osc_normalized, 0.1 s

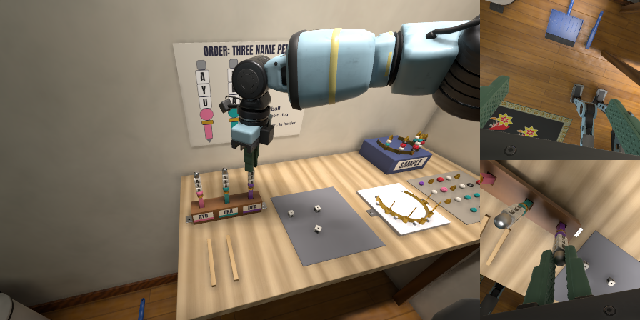R 580 -173 170, 0 0 -100, 68 -73 0, 13. L 488 381 245, 0 0 -100, 0 -100 0, 110. Base. Head -18 36. Camera 222 -27 465, 77 -25 -59, -31 -95 0

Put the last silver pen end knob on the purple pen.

[0.001, -0.003, 0.000, -0.007, -0.004, -0.340, 0.85, 0.000, 0.000, 0.000, 0.000, 0.000, 0.000, -1.00, 0.000, 0.000, 0.000, 0.000, 0.000]
